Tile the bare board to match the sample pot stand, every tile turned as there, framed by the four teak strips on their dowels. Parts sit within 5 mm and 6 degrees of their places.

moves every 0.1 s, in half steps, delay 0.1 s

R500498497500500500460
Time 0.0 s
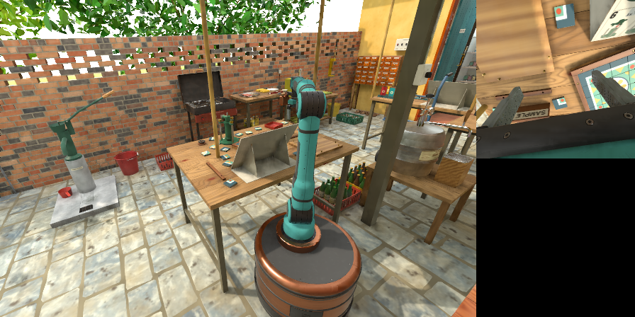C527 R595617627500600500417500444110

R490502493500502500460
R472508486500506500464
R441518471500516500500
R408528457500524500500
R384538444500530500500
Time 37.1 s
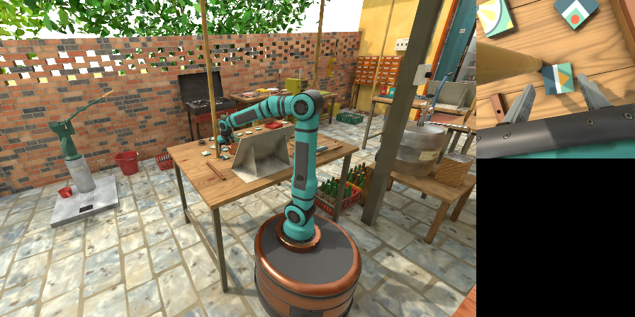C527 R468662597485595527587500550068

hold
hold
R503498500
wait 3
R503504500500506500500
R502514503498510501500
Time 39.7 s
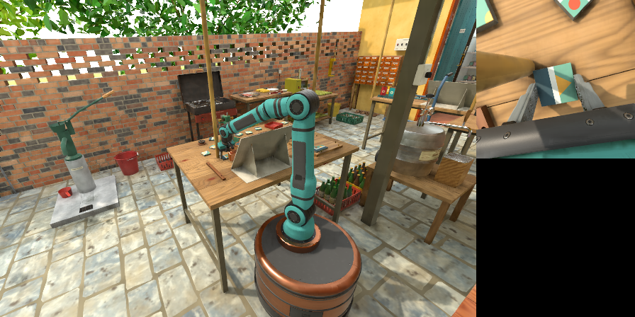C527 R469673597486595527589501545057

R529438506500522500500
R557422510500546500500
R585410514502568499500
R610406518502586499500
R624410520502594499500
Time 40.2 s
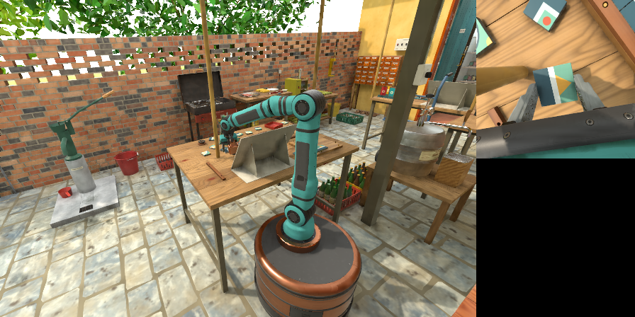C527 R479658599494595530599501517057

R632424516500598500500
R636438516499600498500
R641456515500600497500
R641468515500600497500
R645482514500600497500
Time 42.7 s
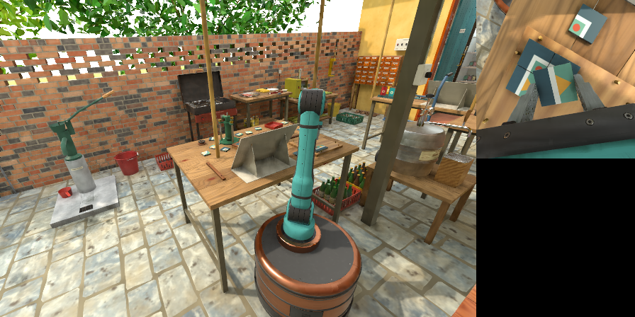C527 R632656615486595472410499543057

R626532501499588498500
R600526500500570500500
R572516499500548500500
R539508499502526499500
hold
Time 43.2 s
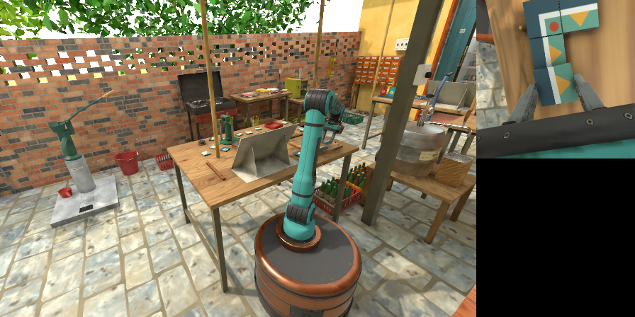C527 R655662616474595483446500584057

hold
hold
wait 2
R498498497
hold
hold
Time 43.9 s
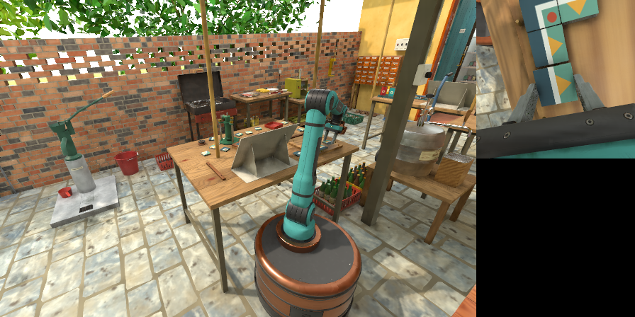C527 R656663616474595484448500586057

hold
R499506496499500498500
R499514496
R498522497
R498522497
R498518497
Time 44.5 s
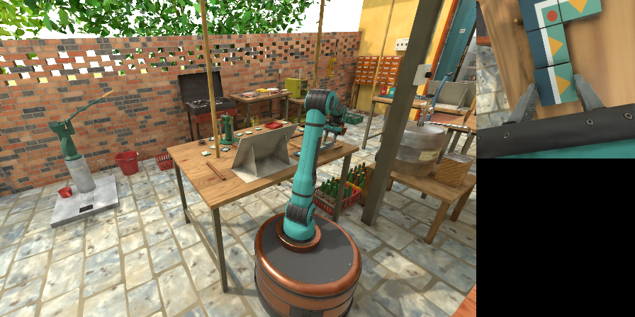C527 R655666616474595484448501586057

R496514495
hold
hold
hold
hold
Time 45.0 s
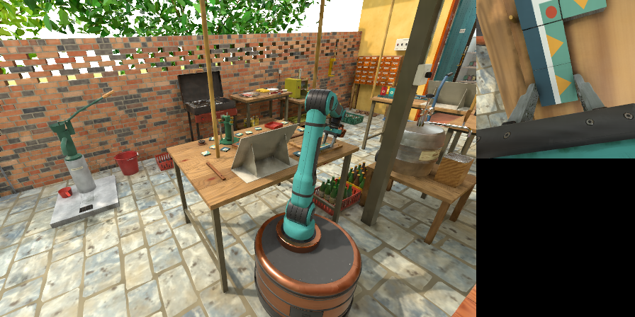C527 R655668615474595484448501586057

R500498497500500500511
hold
hold
hold
R499488498
R499470498
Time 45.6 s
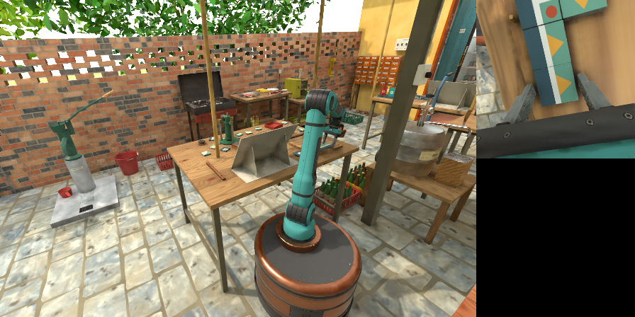C527 R655668615474595483448501586068

R488458497500494500500
R466460495500484500500
R431466494502466499500
R394472492502448499500
R367472489503434498500
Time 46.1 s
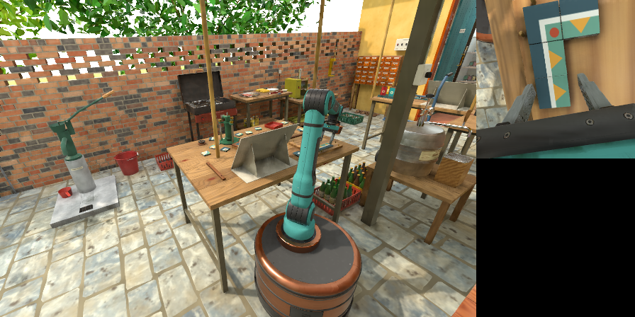C527 R645661615478595480434501575068

R352474488503428498500
R347474489505426496500
R346476490506426498500
R347476492507426500500
R347476492507428500500
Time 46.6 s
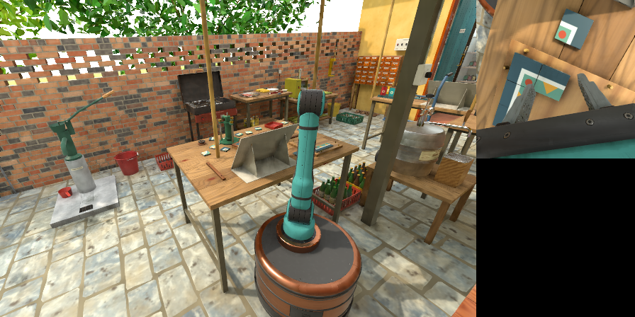C527 R612656613494597475404502529068

R345478493508428501500
R344480494508430501500
R342482498510434503500
R340486500510436503500
R340490502509440506500
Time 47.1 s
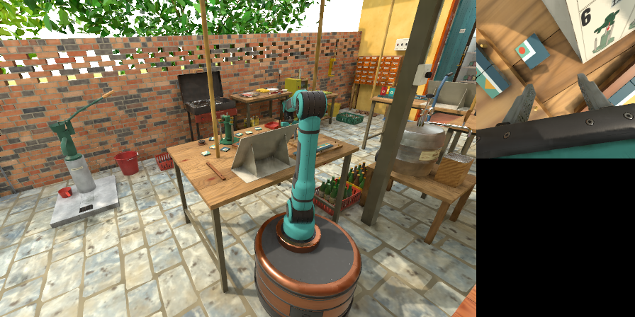C527 R578652612507598481403502477068

R340492502510444507500
R339498508510450507500
R338502511509454508500
R336508515509456508500
R338512516507460510500
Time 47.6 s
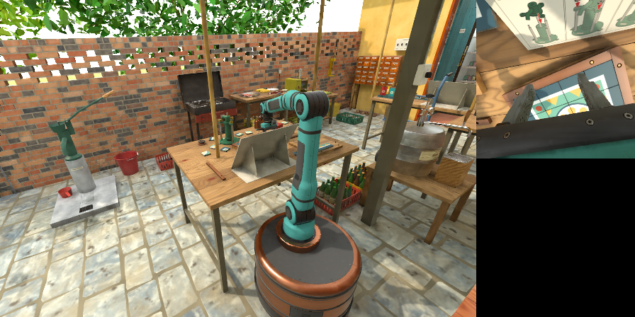C527 R543652613509599491419501441068

R339516518507462510500
R338518521507464510500
R339520525507466510500
R339522528507470510500
R341524534504474509500
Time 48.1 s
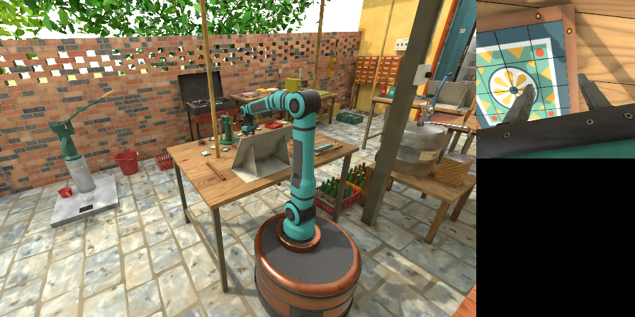C527 R508656618505600498438501421068

R341524538503478508500
R348524544503484508500
R356524548502490506500
R379520545
R409514538
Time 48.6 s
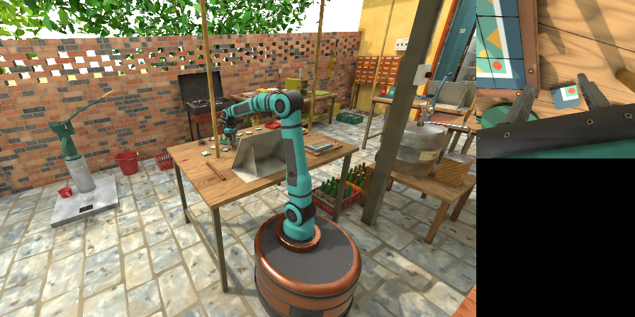C527 R476662626502600500448501414068

R445508526
R475502514
hold
hold
R500498500501500502500
hold
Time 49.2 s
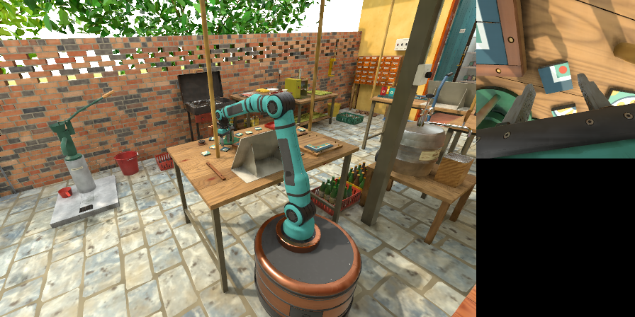C527 R469663630501600500448500414068

R502498499
R502510499
R503534500
R503552500501500502500
R503554500
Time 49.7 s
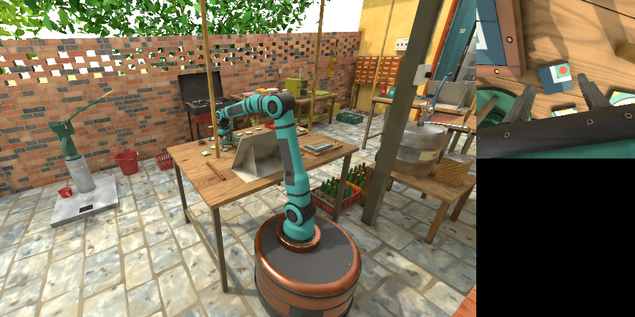C527 R469667630500600500448500414068

R503542498
R502528499
R502516499
hold
hold
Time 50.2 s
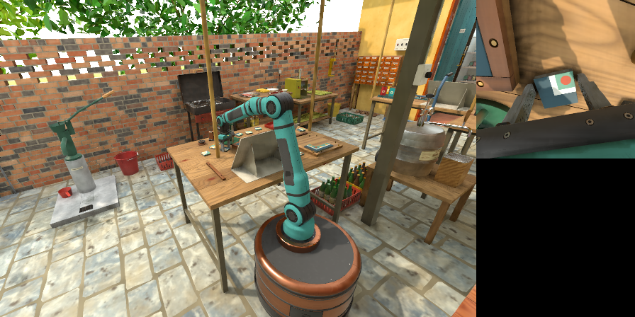C527 R469675630500600501448500414068

hold
R502496499500500500480
hold
hold
hold
hold
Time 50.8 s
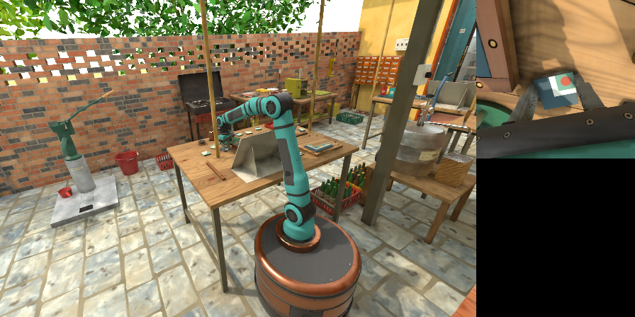C527 R469675630500600501448500414057

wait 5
R503476500
R506456498500498500500
R530436490500494500500
R557428480500490500500
R591422472500490500500
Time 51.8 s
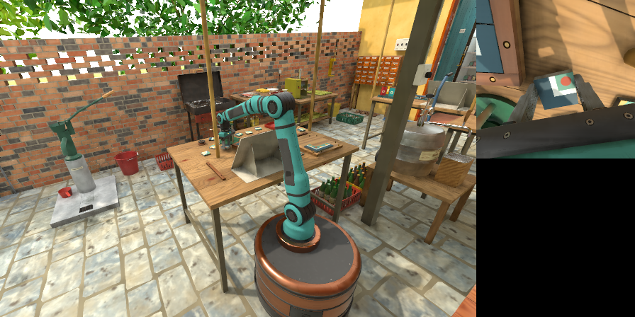C527 R473666629500600501451500413057

R615420467500490500500
R632424466500496500500
R640430468500502500500
R646442471499510498500
R648452474499518498500
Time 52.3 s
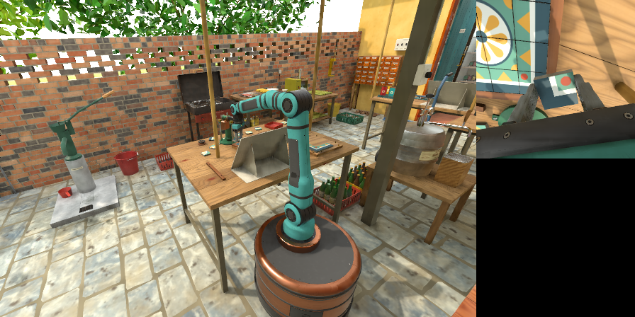C527 R501650622499600501452500412057

R652464476499526498500
R654472480499532498500
R657482483500538497500
R658490487500544497500
R660498490500550497500
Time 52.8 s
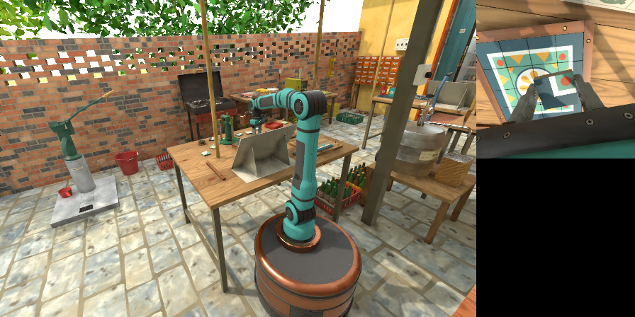C527 R534645619499600500432499426057

R660504493500554497500
R658508494500556497500
R658512497500558497500
R658514497500558497500
R659516499500560497500
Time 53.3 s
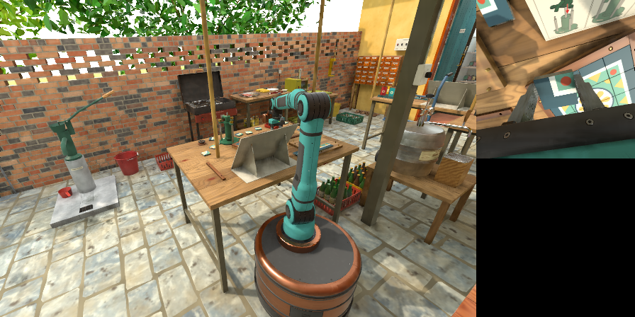C527 R568647618499600500408499460057

R659518499500560497500
R658522502500560497500
R658522502500560497500
R657524503500562497500
R657524503500562497500
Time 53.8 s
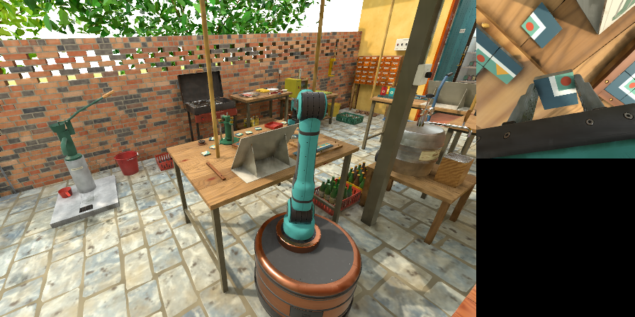C527 R603652619499600501400499505057

R658526504500564497500
R658524504499566498500
R658526504499568498500
R657524503500568497500
R657526503500570497500
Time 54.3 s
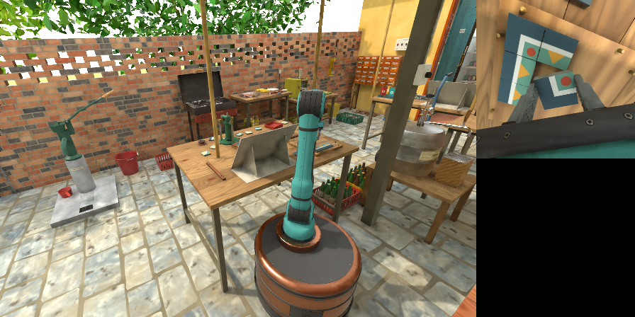C527 R633657621499600500412499548057

R651524502500568497500
R641524502499566498500
R611520502499552498500
R577512500499536498500
R542504499500520497500
